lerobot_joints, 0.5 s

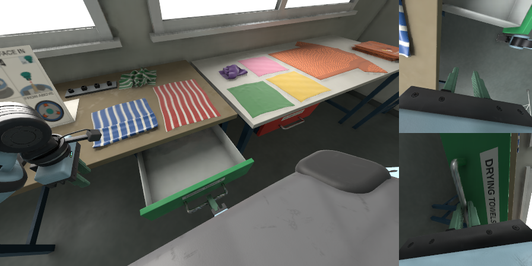R joints 55 36 -105 132 -48 -103 3, 304 -122 690, 88 -1 -47, 47 0 88, 12. L joints 95 38 -57 111 72 -115 -28, 486 209 852, 0 8 -100, -100 1 0, 32. Torso joints 337. Base. Head -25 50. Camera 207 -33 1233, 58 -27 -77, -42 -91 0
{"right_j1.pos": 55.0, "right_j2.pos": 35.5, "right_j3.pos": -104.6, "right_j4.pos": 132.4, "right_j5.pos": -47.7, "right_j6.pos": -103.4, "right_j7.pos": 3.4, "right_grip.pos": 11, "left_j1.pos": 94.9, "left_j2.pos": 38.3, "left_j3.pos": -57.3, "left_j4.pos": 110.5, "left_j5.pos": 72.3, "left_j6.pos": -114.9, "left_j7.pos": -28.1, "left_grip.pos": 29, "t1.pos": 337.1, "forward.pos": 0.0, "left.pos": 0.0, "turn_left.pos": 0.0, "pan.pos": -24.9, "tilt.pos": 50.1}

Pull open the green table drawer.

{"right_j1.pos": 52.7, "right_j2.pos": 35.8, "right_j3.pos": -103.1, "right_j4.pos": 133.0, "right_j5.pos": -47.6, "right_j6.pos": -102.3, "right_j7.pos": 2.2, "right_grip.pos": 0, "left_j1.pos": 95.0, "left_j2.pos": 38.4, "left_j3.pos": -57.2, "left_j4.pos": 110.6, "left_j5.pos": 72.4, "left_j6.pos": -115.0, "left_j7.pos": -28.0, "left_grip.pos": 29, "t1.pos": 336.5, "forward.pos": -0.1, "left.pos": 0.0, "turn_left.pos": 0.0, "pan.pos": -24.8, "tilt.pos": 50.1}
